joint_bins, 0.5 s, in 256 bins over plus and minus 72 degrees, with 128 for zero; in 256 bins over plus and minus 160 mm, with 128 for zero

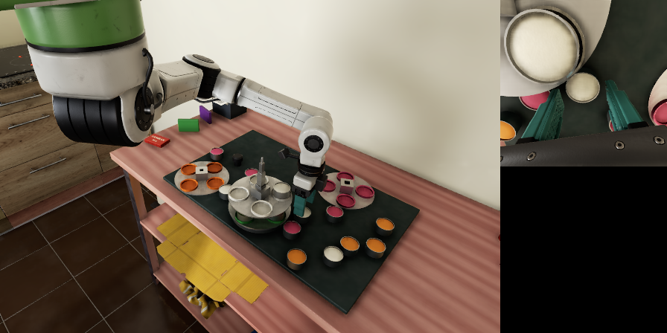R joints -37 78 107 97 -75 -75 15, 755 -105 65, 0 0 -100, 98 21 0, 56. Torso joints 521. Base. Camera 165 -450 684, 58 55 -59, 70 -71 2

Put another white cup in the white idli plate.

128 126 129 126 130 130 129 152 128 128 128 128
